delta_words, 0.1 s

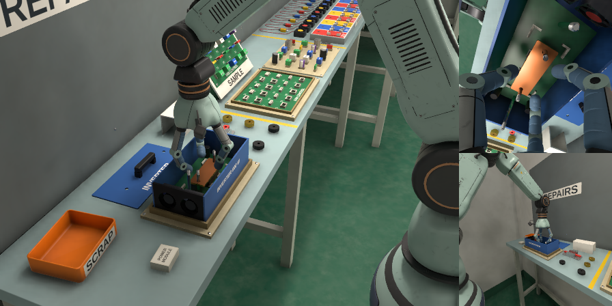R -54 550 818, 6 100 -2, -92 7 39, 52, tips 0 -34 146, 29 17 146, -29 17 147. Base. Camera 613, 0 54 84, 100 0 0

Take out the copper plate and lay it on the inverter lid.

R down 6 open 1t500500500i501500500m500500500 B500500500
